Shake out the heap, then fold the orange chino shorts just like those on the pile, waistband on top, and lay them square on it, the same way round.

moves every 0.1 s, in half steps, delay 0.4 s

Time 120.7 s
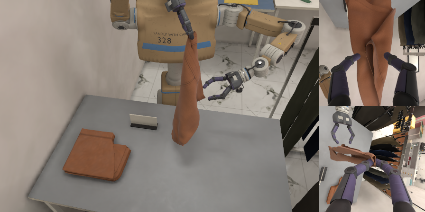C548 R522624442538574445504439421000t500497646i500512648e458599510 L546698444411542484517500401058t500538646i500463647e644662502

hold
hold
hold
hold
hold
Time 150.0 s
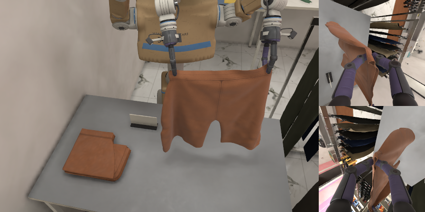C548 R508652426511577437504563577000t500498646i500511648e456604503 L593652425494577436502436423000t500507646i500491648e626610513

hold
hold
hold
hold
hold
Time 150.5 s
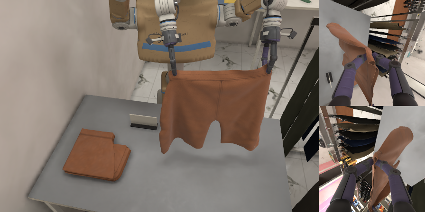C548 R508652426511577437504563577000t500498646i500511648e456604503 L593652425494577436502436423000t500507646i500491648e626610513

hold
hold
hold
hold
hold
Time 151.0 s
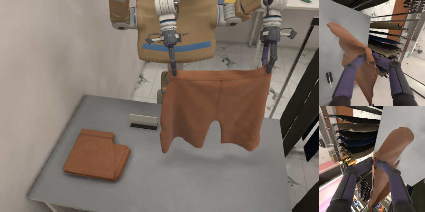C548 R508652426511577437504563577000t500498646i500511648e456604503 L593652425494577436502436423000t500507646i500491648e626610513

hold
hold
hold
hold
hold
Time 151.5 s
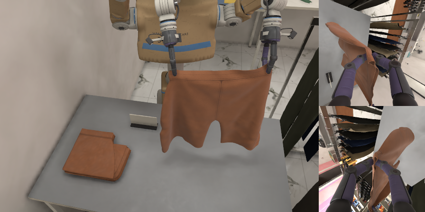C548 R508652426511577437504563577000t500498646i500511648e456604503 L593652425494577436502436423000t500507646i500491648e626610513

hold
hold
hold
hold
hold
hold
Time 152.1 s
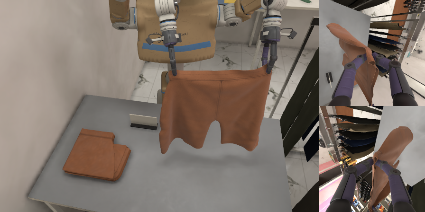C548 R508652426511577437504563577000t500498646i500511648e456604503 L593652425494577436502436423000t500507646i500491648e626610513

hold
hold
hold
hold
hold
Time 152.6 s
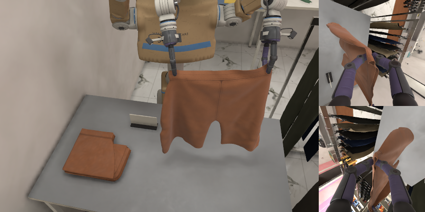C548 R508652426511577437504563577000t500498646i500511648e456604503 L593652425494577436502436423000t500507646i500491648e626610513

hold
hold
R499500484494500499500 L506500485493500496500
R503506459488500498500 L512504459487498495500
R504514419481500497500 L510514420481498497500
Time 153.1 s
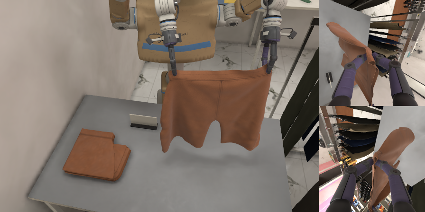C548 R508652426511577437504563577000t500498646i500511648e456604503 L593652425494577436502436423000t500507646i500491648e626610513

R499522385477502497500 L503520386478498500500
R494532359475502496500 L499530360475500501500e471536431
R491540351475500496500 L496538351472500501500
R493550370477500497500 L497550370475500501500
R495564396479500496500 L498564395479498501500
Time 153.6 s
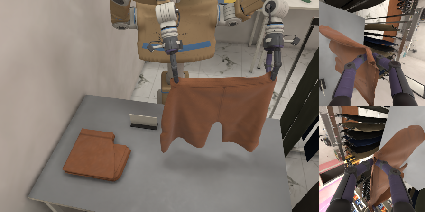C548 R509654414513571430505570572000t500498646i500511648e458607500 L594654414496571429501429429000t500507646i500491648e626613510

R496580442486500497500 L499578441487498500500e494570450
R493594483e484562462 L499592484
R494608529500500500500e458542467 L500606527500500500500
R493616562506500501500e452528475 L498614560506500501500
R495622592512500502500 L499622589512500499500
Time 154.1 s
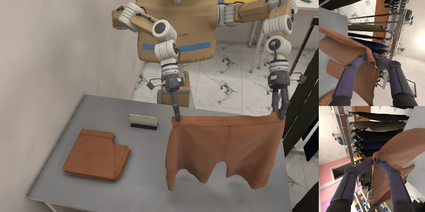C548 R509668381514558420508580559000t500498646i500511648e468627486 L594667380495558418502418442000t500507646i500491648e618624492

R497626606517500502500 L500626604516500499500
R497624614519500503500 L502628614519500498500
R497628618521500504500 L500628617521500499500e543556518
R496624617521500504500 L500624617522500498500
R496622615522500505500e514546489 L499620614522500498500
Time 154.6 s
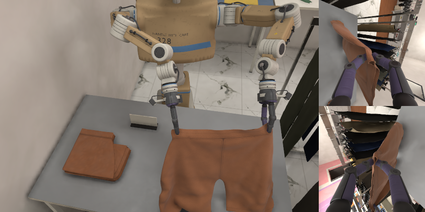C548 R509697392514561422507578562000t500498646i500511648e458636479 L594696392496561421502421439000t500507646i500491648e627637491

R496618613522500505500e522550491 L499618614521500499500e526560511
R497612611521502504500 L499614610521500499500e521562511
R497610609521502504500 L500610608522500498500
R497602602521500504500 L499602601522500498500e513562509
R497598597522500505500 L500598599521500499500e513558514
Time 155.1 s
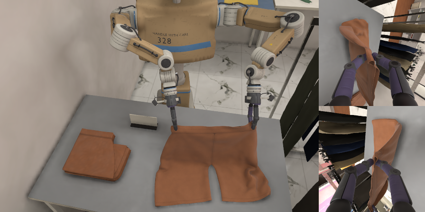C548 R509729421512574434504566575000t500498646i500511648e456645476 L594729420496573432501432426000t500506646i500491648e637649495

R497592593521500504500e511580501 L500594595521500499500e506550510
R498586587521500504500e504584505 L500586588521500499500e500542504
R496580581521500504500e498586508 L498580582522500498500e500552509
R496576577521500504500 L500576579522500498500
R496572577521500504500 L501572577521500499500
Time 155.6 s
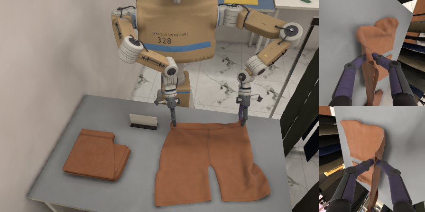C548 R509756447509584447503553585000t500498646i500511648e462660475 L594756446497584446501446416000t500506646i500491648e641664499

R497562571518500505500 L499562572518500500500
R497556566516500504500e500560518 L501556568516500499500
R498546560514500503500e497556519 L500548561514500498500e497534510
R497540557512500502500 L500540556513500498500e499536515
R497532553511500501500 L501532555510500498500e500526513
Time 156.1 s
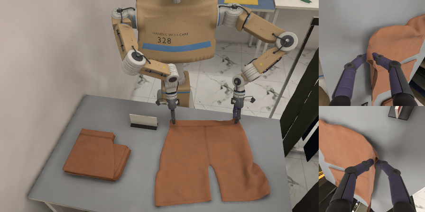C548 R509777467507592463501537593000t500498646i500511648e463679477 L594776466498592462500462408000t500506646i500491648e641676501

R497526548508500502500e503532515 L501526550509500500500
R497520546506500501500e496536516 L500518547
R496512538e497530514 L500512538503500499500
R497506523 L501504525
hold
